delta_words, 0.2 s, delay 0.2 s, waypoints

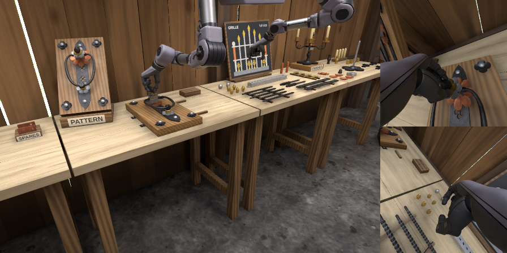R 398 290 1539, 0 100 0, -84 0 55, 14, tips 16 26 108, 23 66 110, 5 43 74, -11 40 66, -27 38 59. L -213 377 1266, -3 100 0, 87 2 -49, 20, tips 14 -29 124, 22 -65 126, 5 -63 125, -11 -40 61, -27 -38 56. Base. Camera 1323, -1 43 90, 100 3 0

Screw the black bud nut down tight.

R away 1 tipaway 0 open 1t500500500i500500500m500500500r500500500l500500499 L right 1 away 1 cw 51 tipright 1 close 14t502480493i499514496m500508497r500499496l500499497 B500500500
